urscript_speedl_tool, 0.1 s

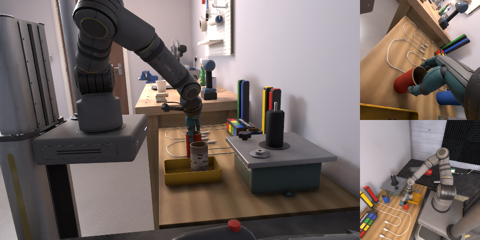R 33 273 855, 0 100 0, 25 0 97, 47, tips 13 10 105, 18 69 105, 3 69 105. Base. Camera 365, -1 24 97, 100 5 0

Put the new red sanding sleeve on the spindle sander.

speedl(in_tool([-0.087, -0.026, -0.184, 0.00, -0.01, 0.22]), a=5)
rq_move(154)
set_thumb([0.000, 0.000, 0.000])
set_index([0.000, 0.000, 0.000])
set_middle([0.000, 0.000, 0.000])
set_base([0.000, 0.000, 0.00])
